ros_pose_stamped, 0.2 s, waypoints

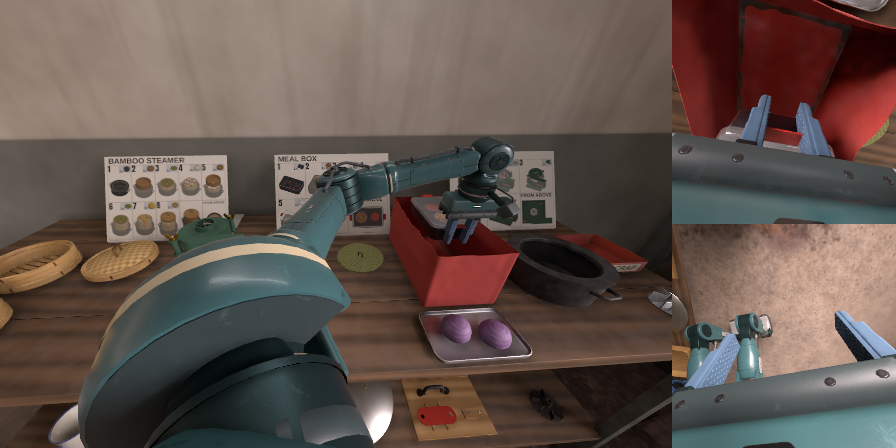R 356 -385 175, 0 0 -100, 0 -100 0, 110. L 536 381 145, 4 9 -99, -93 37 0, 31. Base. Head 65 30. Camera 68 82 456, 36 79 -50, 91 -42 0
right_pose: {position: {x: 0.3556, y: -0.3853, z: 0.1748}, orientation: {x: -1.000, y: 0.000, z: 0.000, w: 0.000}}
right_gripper: {position: 0.1100}
left_pose: {position: {x: 0.5363, y: 0.3806, z: 0.1449}, orientation: {x: -0.560, y: 0.827, z: 0.027, w: 0.042}}
left_gripper: {position: 0.0308}
base: {forward: 0.0000, left: 0.0000, turn_left: 0.000}
head: {pan: 1.136, tilt: 0.524}

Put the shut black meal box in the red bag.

right_pose: {position: {x: 0.3555, y: -0.3853, z: 0.1748}, orientation: {x: -1.000, y: 0.000, z: 0.000, w: 0.000}}
left_pose: {position: {x: 0.5363, y: 0.3805, z: 0.1026}, orientation: {x: -0.560, y: 0.827, z: 0.028, w: 0.044}}
left_gripper: {position: 0.0218}
